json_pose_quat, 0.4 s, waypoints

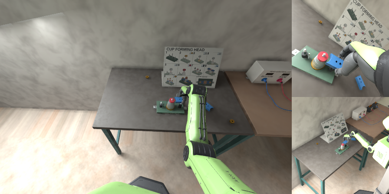R 661 -86 105, 0 0 -100, 98 18 0, 35, tips 14 21 124, 24 70 125, 6 71 126, -10 43 55. Base. Camera 123 19 752, 60 15 -78, 25 -97 0
{"arm": {"position": [0.661, -0.086, 0.105], "rotation": [0.000, -0.641, -0.768, 0.002], "gripper": 0.035, "thumb": [0.014, 0.021, 0.124], "index": [0.024, 0.070, 0.125], "middle": [0.006, 0.071, 0.126], "ring": [-0.010, 0.043, 0.055]}, "base": [0.000, 0.000, 0.000]}

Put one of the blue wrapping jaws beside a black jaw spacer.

{"arm": {"position": [0.661, -0.086, 0.085], "rotation": [-0.002, -0.641, -0.768, -0.001], "gripper": 0.020, "thumb": [0.017, 0.042, 0.119], "index": [0.023, 0.060, 0.123], "middle": [0.006, 0.059, 0.123]}}
